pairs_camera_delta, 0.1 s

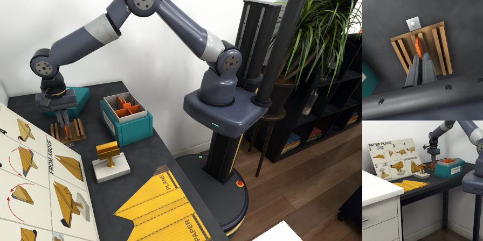R -415 11 750, -8 81 59, -88 22 -43, 4. Base. Camera 541, 8 -81 -59

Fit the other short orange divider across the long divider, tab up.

position x=+0 y=-2 z=-1 grip=-3 | base forward=+0 left=+0 turn_left=+0.0
